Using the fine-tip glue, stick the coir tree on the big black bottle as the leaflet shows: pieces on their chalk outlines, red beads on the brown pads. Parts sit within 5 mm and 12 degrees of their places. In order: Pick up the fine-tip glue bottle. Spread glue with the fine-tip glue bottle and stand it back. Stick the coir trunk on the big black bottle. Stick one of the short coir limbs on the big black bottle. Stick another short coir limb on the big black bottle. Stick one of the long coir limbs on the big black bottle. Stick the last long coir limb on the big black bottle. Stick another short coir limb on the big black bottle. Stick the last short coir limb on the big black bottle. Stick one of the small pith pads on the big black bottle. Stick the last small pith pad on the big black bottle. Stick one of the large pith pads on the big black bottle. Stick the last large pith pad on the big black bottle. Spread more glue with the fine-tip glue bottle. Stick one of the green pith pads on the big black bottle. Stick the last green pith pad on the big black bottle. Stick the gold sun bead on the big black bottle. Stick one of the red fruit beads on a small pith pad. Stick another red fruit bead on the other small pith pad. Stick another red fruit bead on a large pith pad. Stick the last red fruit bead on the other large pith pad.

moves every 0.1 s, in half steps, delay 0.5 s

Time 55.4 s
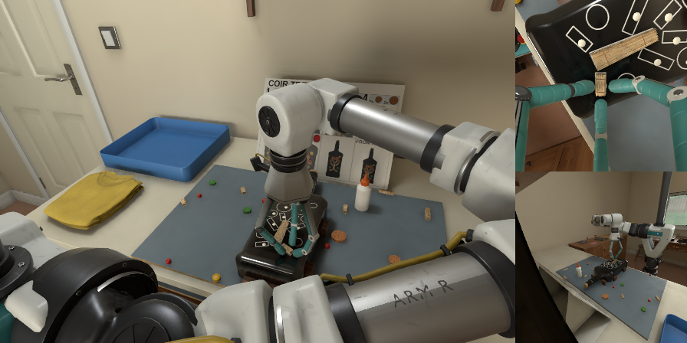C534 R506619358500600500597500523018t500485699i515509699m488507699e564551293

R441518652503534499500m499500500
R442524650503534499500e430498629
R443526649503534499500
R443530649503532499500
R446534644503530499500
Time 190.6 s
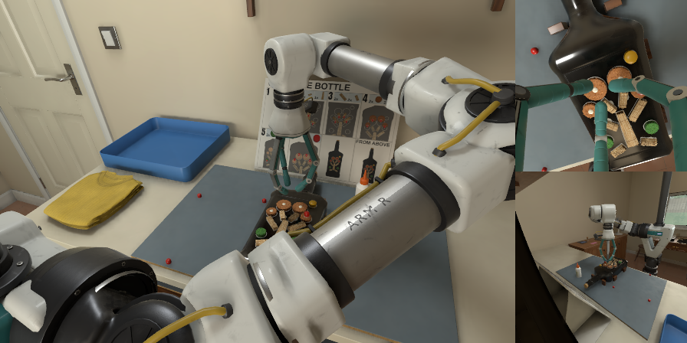C534 R508610398500600499531499405022t500483699i515508700m485509699e555541319

R488552519503490499500
R495528504
R497510501502498501500
hold
hold
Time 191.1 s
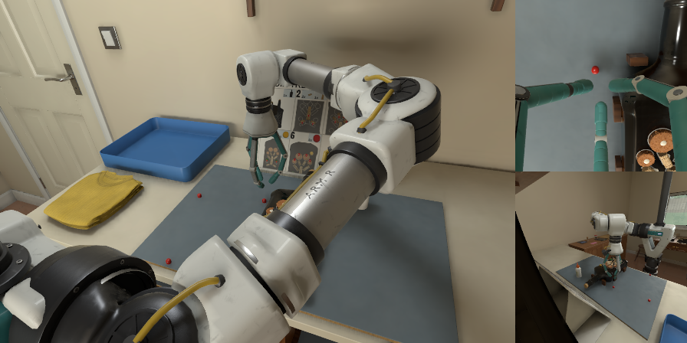C534 R494625421500600499559499420022t500482699i515508700m485509699e540548346

hold
R497518498
R499538497
R499550497
R498546499
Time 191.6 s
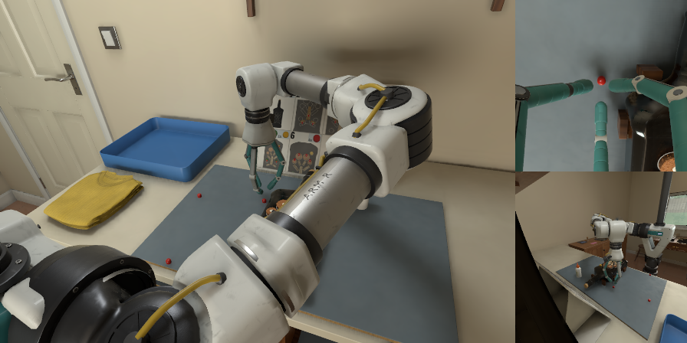C534 R494628422500600499561500421022t500482699i515508700m485509699e540550346

R497534498
R496526500
R497514501
hold
hold
Rt500503500i498499500m502499500
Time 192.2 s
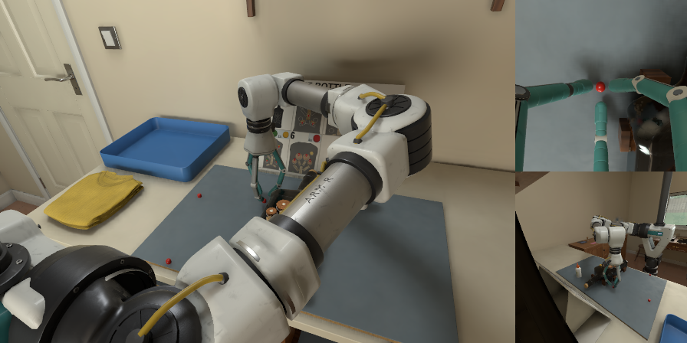C534 R494636422500600499561500421022t500482699i515508700m485509699e541554347

Rt500505500i496498500m504498500
Rt500505500
Rt500505500i496498500m504498500
Rt500505500i496498500m504498500
Rt500505500i496498500m504498500
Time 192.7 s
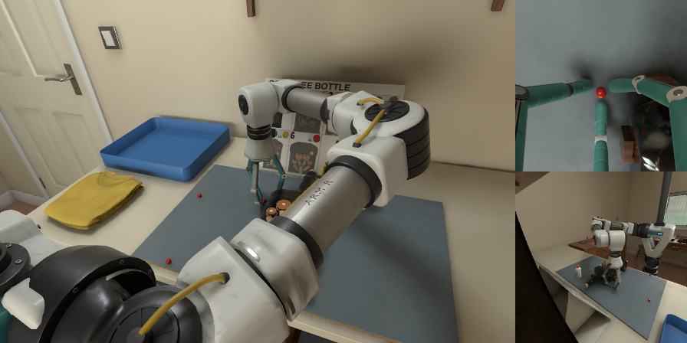C534 R494639422500600500561500421021t500483699i515508699m485509699e541556347

Rt500502499i498499499m502499499
R497500498t500505498i493496497m507495497
hold
hold
hold
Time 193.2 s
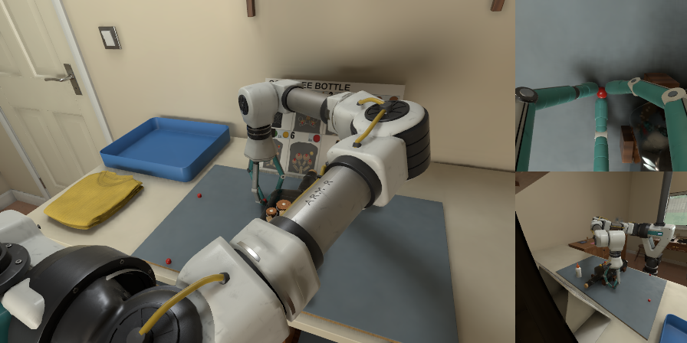C534 R494639422500600500561500421010t500490700i511506700m490506700e541556347

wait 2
R498484499
R498466499
R500430493
R499402483501502498500
R502382459e513440461
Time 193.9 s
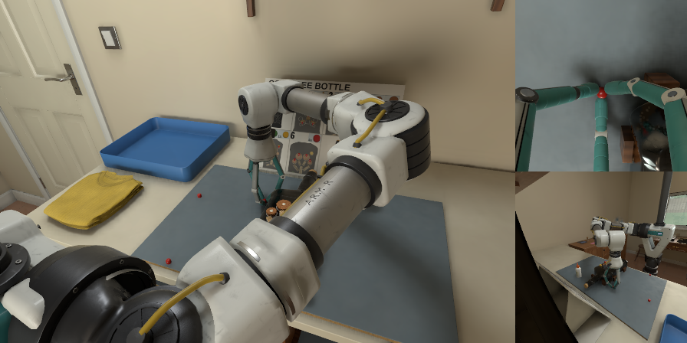C534 R494639422500600500561500421008t500491699i510506699m490506699e541556347

R506376435500504500500
R510388407500504500500
R512410384
R514448374
R514480378498502499500
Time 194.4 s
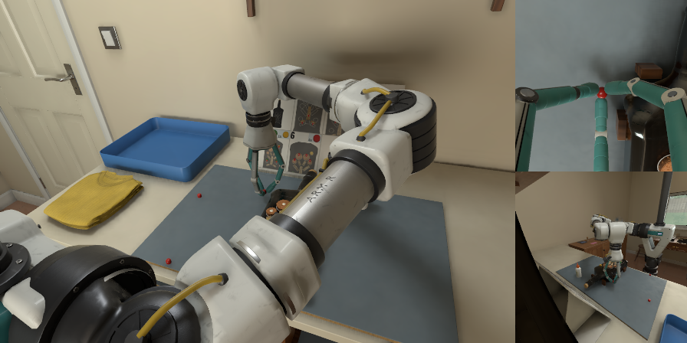C534 R494625419500600500561500420008t500491699i510506699m490506699e542549344

R510510407497502501500
R504526441e525514457
R500524474
hold
R497502498
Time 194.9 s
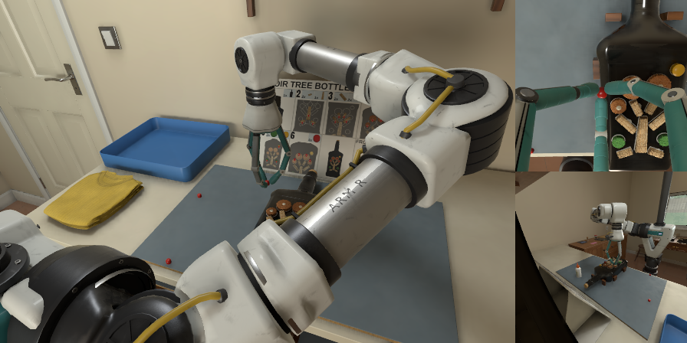C534 R497609399500600501559501419008t500491699i510506699m490506699e549541329

hold
hold
R497512501
R496524500
R496530500
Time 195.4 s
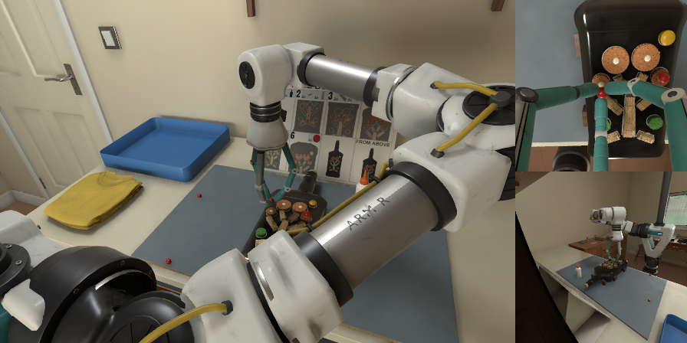C534 R498612389500600500558500419008t500491699i510506699m490506699e555542320

R498526499
R498520499
R498514499
R497508501
Rt500503498i495497498m505498498
Rt500501500i498499500m502499500
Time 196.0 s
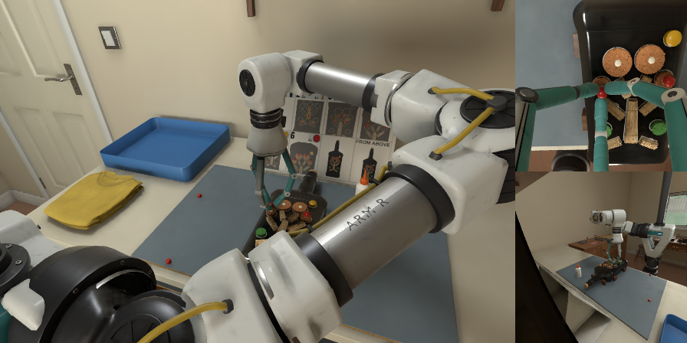C534 R498616389500600500558500419008t500491699i510506699m490506699e555544321

R498498499t500499500i501500500m499500500
Rt500499500i501501500m499501500
Rt500498500i502501500m498501500
Rt500498500i502502500m498501500
Rt500496500i504503500m496502500
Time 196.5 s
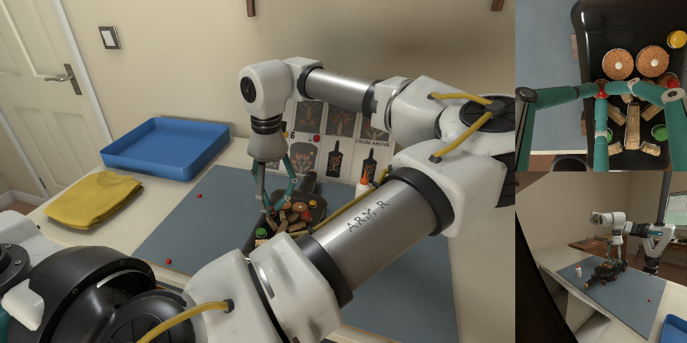C534 R498619389500600500558500419009t500490699i510506699m490506699e555546321

Rt500497500i502501500m496503500
Rt500497500m498501500
R496488500
R494470498
R475460494
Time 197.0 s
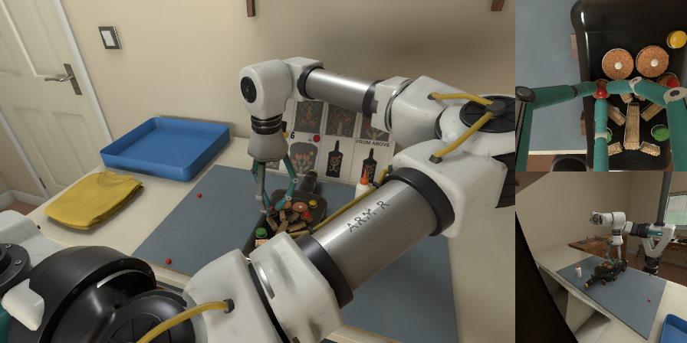C534 R498619389500600500558500419014t500487699i512507699m488507699e555546321

R444466483
R404486472t500499500i501501500e474476533
R373506464501498498500e465476551
R355522460e451478569
R349532458500496500500e446482577
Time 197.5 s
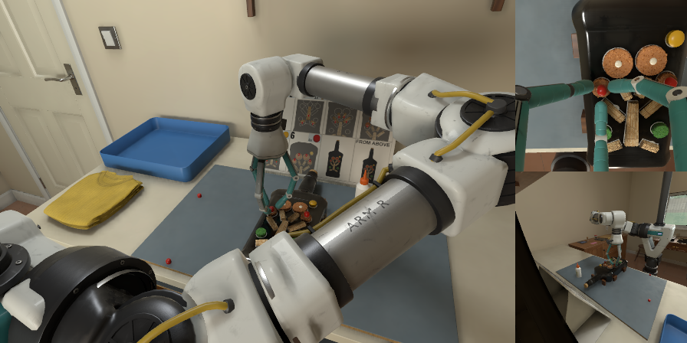C534 R498615388500600500558500419020t500484699i514508699m485508699e555544321

R350538457
R350542457
R354544457499498502500
R364544461
R384538466499498502500
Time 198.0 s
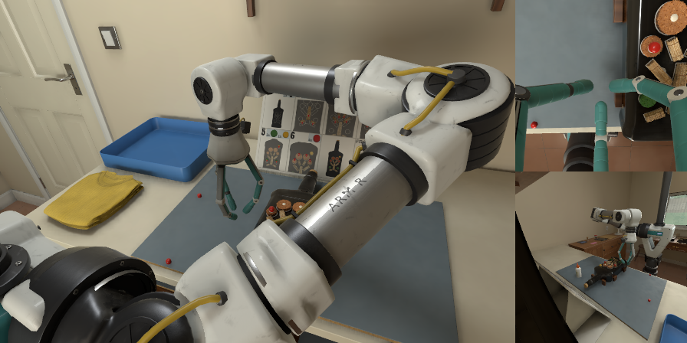C534 R476616382501600501559500419021t500483699i515509699m485508699e549539329

R411528472
R442518482
R471508489
R489502495
hold
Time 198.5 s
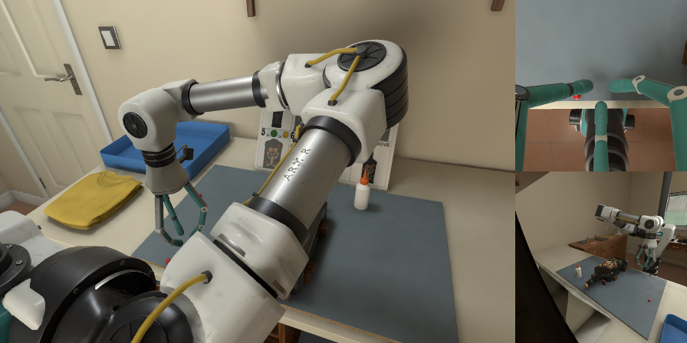C534 R446625374501600500560499420021t500483699i515509699m485508699e531536349

hold
R497518501
R498538503
R498550503
R499546502e501522510
